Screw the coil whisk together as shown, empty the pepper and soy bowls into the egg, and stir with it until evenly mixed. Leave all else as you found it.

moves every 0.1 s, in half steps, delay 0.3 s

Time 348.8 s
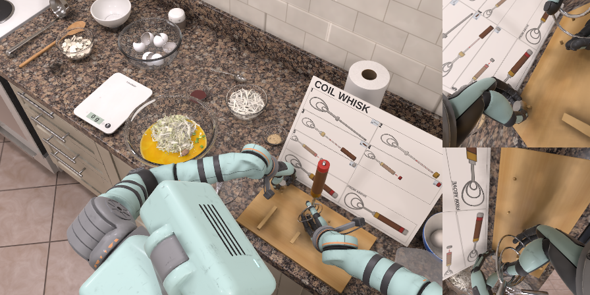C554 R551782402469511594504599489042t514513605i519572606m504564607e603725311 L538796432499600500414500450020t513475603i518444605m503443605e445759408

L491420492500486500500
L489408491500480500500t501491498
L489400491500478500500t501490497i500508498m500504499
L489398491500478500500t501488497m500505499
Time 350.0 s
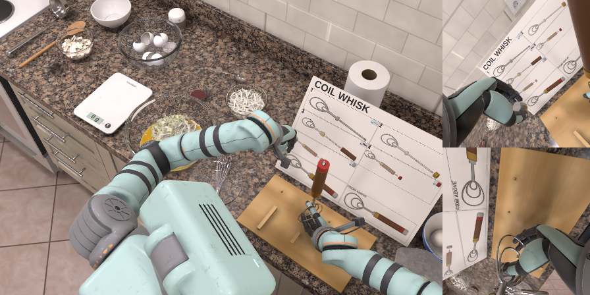C554 R551782402469511594504599489042t514513605i519572606m504564607e603725311 L535748426501600500439500421018t513476604i519446605m504444605e457742419

Re501496503 L525418445497452501500e554296478
L525422445498454499500e555316449
L523430444500454500500e554340427
R498496496 L521448445500454500500e551372416
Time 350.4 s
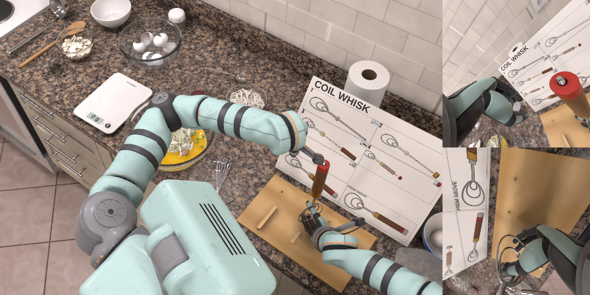C554 R551782402469511594504599489042t514513605i519572606m504564607e603725311 L541730416500600501466501406018t513476604i519446605m504444605e467703426

L519466444498454499500e550400411
L516480445497454501500e549410396
L513486450499458502500e542422388
L506490469500476500500e523458428
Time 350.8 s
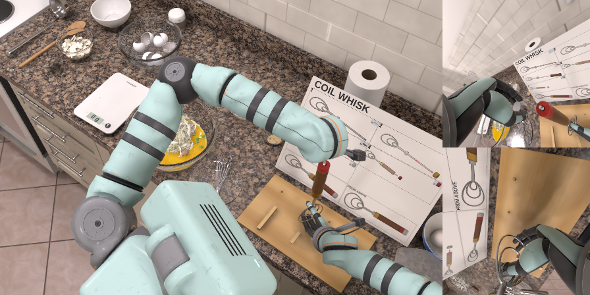C554 R551782402469511594504599489042t514513605i519572606m504564607e603724311 L546717404500600501502501400018t513476604i519446605m504444605e479667411

L500494488501492498500t502486496i499508498m500506498e507488476
Lt502488497i499506498
Lt502491498i499505499m500505499
hold
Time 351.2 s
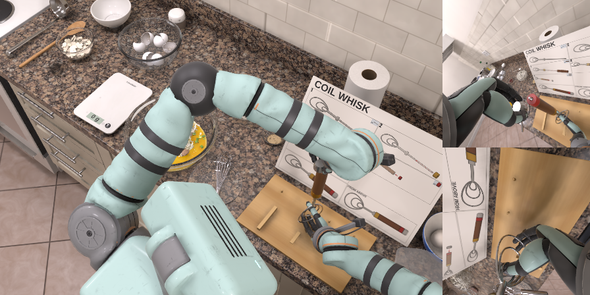C554 R552782402469511594504599489042t514513605i519572606m504564607e603725311 L550714394499600500530500405018t513476604i519446605m504444605e487652391

hold
hold
L497496498
hold
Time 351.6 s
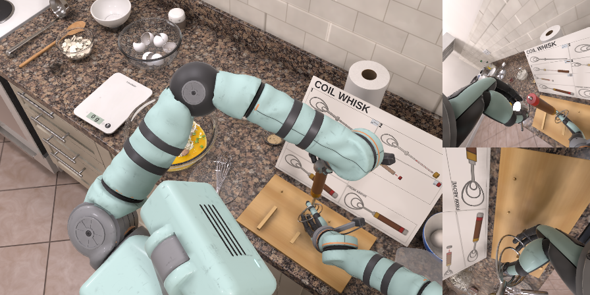C554 R551782402469512594504599489042t514513605i519572606m504564607e603724311 L549714394500600500531500405019t514476604i518445605m504444605e487651390

L495498501
hold
hold
L502498508e504502498
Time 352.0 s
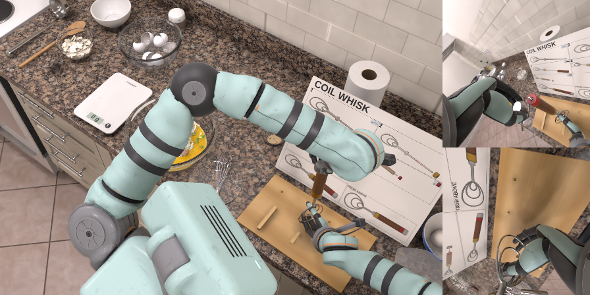C554 R552782402469511594504599489042t514513605i519572606m504564607e603724311 L550714394500600500531500405019t514476604i518445605m504444605e487651390

L511500518e507500492
L513500521e508504493
L511500520t500489497m500505498e509506496
L506502513t500490498m500504498e506504497
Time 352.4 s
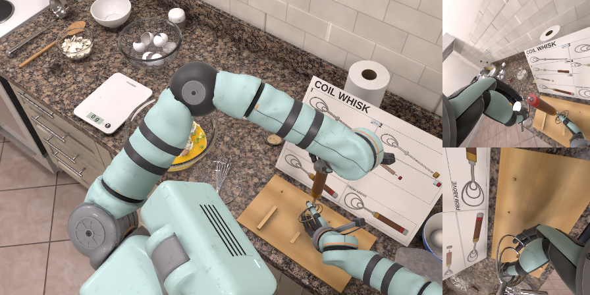C554 R551782402469511594504599489042t514513605i519572606m504564607e603724311 L550715395500600500531500405019t514476604i518445605m504444605e487651390

L501502505e505500496
L497504501e504502498
L496504500
L496504500
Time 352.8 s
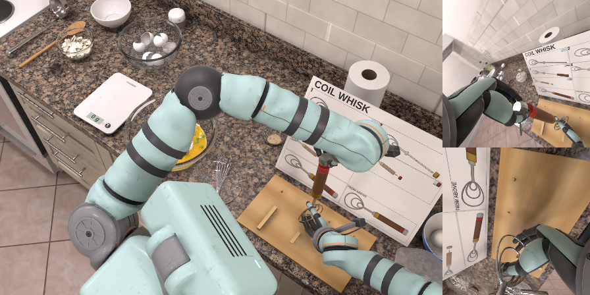C554 R552782402469511594504599489042t514513605i519572606m504564607e603724311 L553716399500600500531500405019t514476604i518445605m503444605e489652389

L498504499
L498504499
L496504500
hold
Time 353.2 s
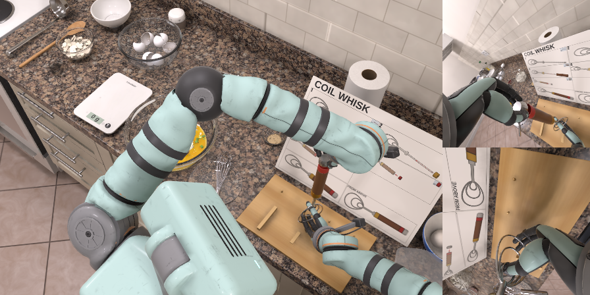C554 R551782402469511594504599489042t514513605i519572606m504564607e603724311 L553717400500600500531500405019t514476605i518445605m503444605e490652388

hold
L497498498
hold
L497498498500508500500t499490497
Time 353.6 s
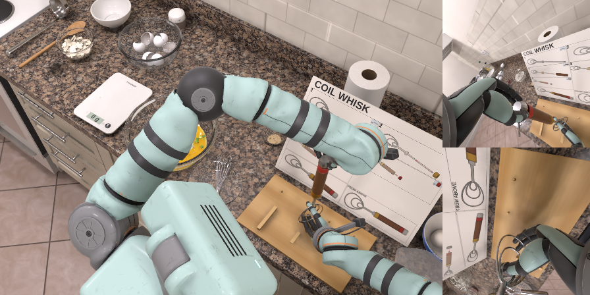C554 R552782402469511594504599489041t514514605i519572606m504564607e603724311 L553718400500600500531500405019t514476605i518445605m503444605e490652389

L497498498500546500500t499491498i499505499
L496500500500586500500i499504499
L493500500498604499500t500491497i499505498
L491498499498608499500t500489497i500506498e427562606
L494498499499610497500t500488496i500507498m501505498e428578599
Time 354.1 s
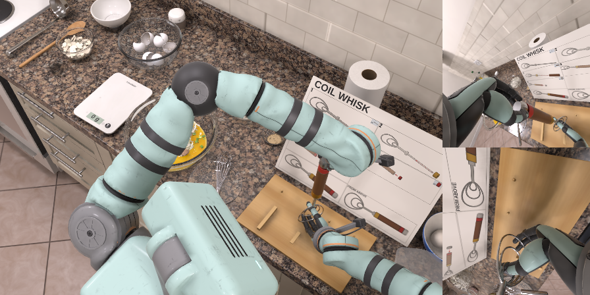C554 R552782402469511594504599489042t514514605i519572606m504564607e603725311 L554718399500600500516500401019t513476604i518445605m503444605e487652392

L496500500499608497500
L497500498500608500500t499489497
L497498498500608500500m500504499
L496498500498610499500
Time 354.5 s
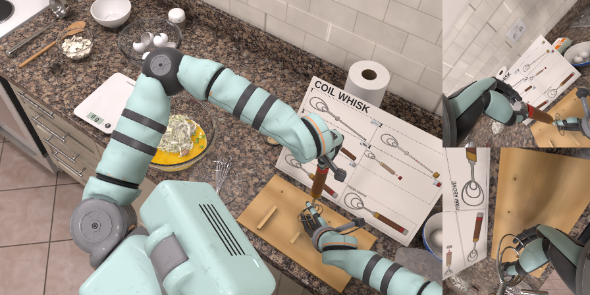C554 R551782402469511594504599489041t514514605i519572606m504564607e603724311 L553718399500600500431500427019t514476604i518445605m504444605e472663413

L497500501498610499500
L497500501498608499500
L497500501498608499500
L498500499497608501500
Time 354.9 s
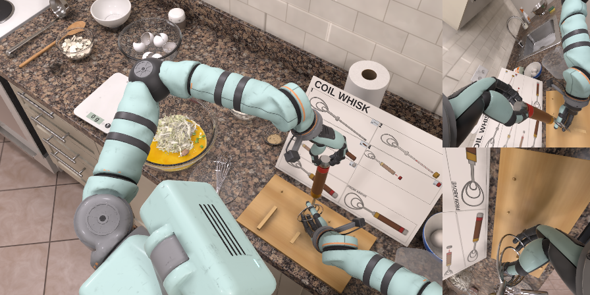C554 R551782402469511594504599489041t514514605i519572606m504564607e603724311 L552718399499600501400499501019t513476604i518445605m504444605e461681425

L499498497499610502500
L499498497500610500500
L499498497500602500500e588512456
L500498496500564500500
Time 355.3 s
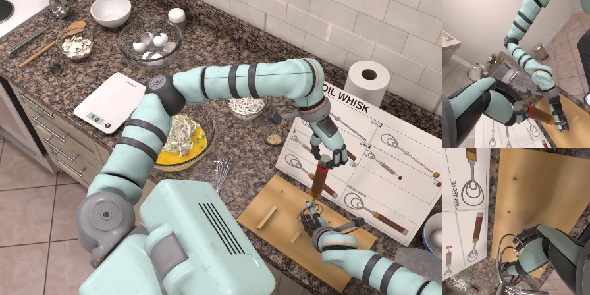C554 R551782402469512594504599489041t515514605i519572606m504564607e603724311 L552719400500600500433500574019t513476604i518445605m503444605e467694426

hold
hold
hold
Lt499492498i500505499m500504499
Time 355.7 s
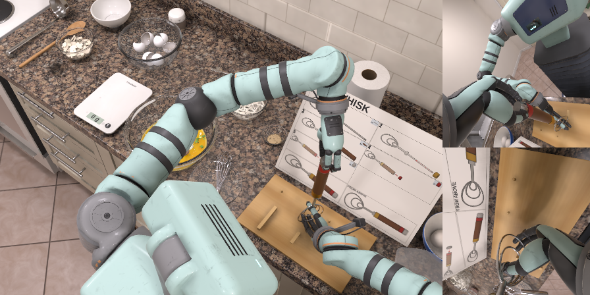C554 R552782402469511594504599489041t515514605i519572606m504564607e603725311 L553719400501600500486500599019t513476604i518445605m503444605e482697419

Lt500497500i500502500m500501500
Lt500501500i500499500m500499500
Lt500501500i500499500
Lt500502500i500498500m500498500
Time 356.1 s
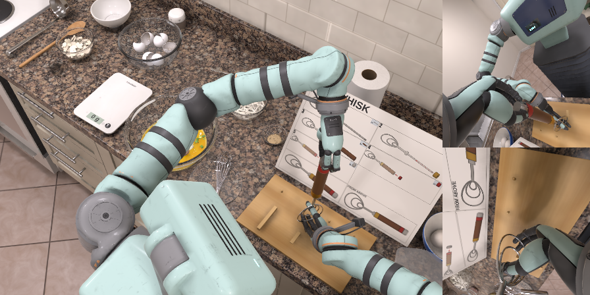C554 R551782402469511594504599489041t515514605i519572606m504564607e603724311 L552718400501600500486500599019t513476604i518445605m503444605e483696418

Lt500502500i500497500m500497500
L496498500t500505500i500495500m500495500
hold
Lt499504500i500497500
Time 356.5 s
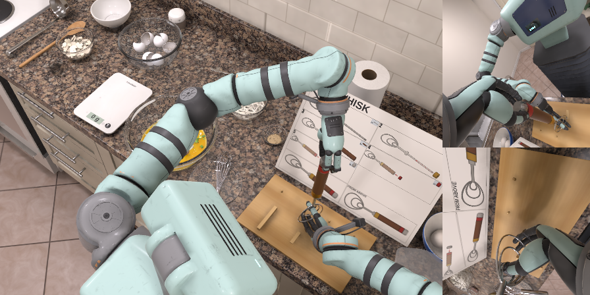C554 R551782402469511594504599489041t515514605i519572606m504564607e603724311 L552719400500600500486500599023t513479604i518443605m503442605e483696418

Li500498500
L498498496500494500500
L498498496500454500500
L497496498500412500500
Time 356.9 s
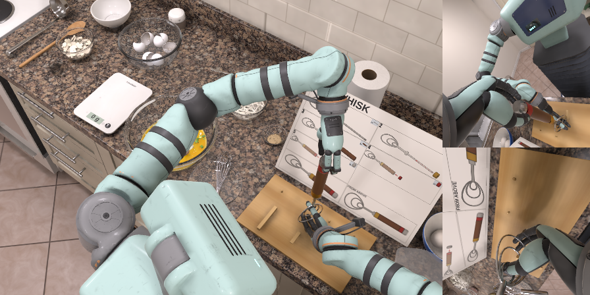C554 R551782402469511594504599489041t515514605i519572606m504564607e603724311 L552719400500600500486500599032t513483604i518439605m503438605e483697418

L494496499500396500500
L494496499498392499500
L497496498499392497500
L500496496499392497500e456458509
